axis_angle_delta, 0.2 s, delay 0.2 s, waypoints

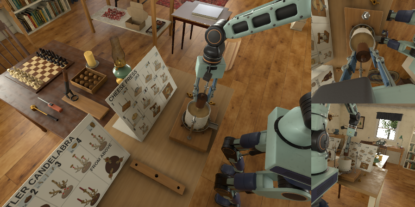R 409 -1 238, -3 13 -99, -95 -32 -1, 43. Base. Camera 392 502 833, 26 -53 -80, -92 -39 -3

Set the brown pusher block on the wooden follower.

position: 0.0 0.1 -1.1; rotation: 0.28 0.49 0.82 0.8; gripper: 3.3
base: 0.0 0.0 0.0
